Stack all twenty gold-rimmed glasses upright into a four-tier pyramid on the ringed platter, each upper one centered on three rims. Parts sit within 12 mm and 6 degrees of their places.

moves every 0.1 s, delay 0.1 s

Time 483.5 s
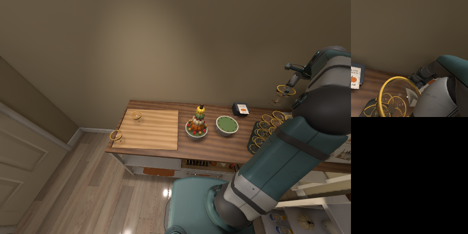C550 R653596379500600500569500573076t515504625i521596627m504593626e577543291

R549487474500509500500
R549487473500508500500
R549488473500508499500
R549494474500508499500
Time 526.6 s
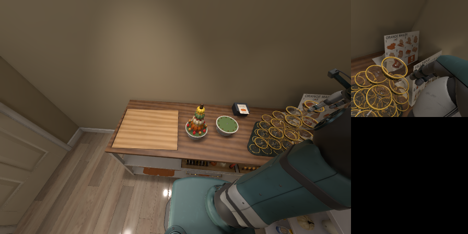C550 R655589341493597523596500529096t515488623i521606624m504606625e559531267

done
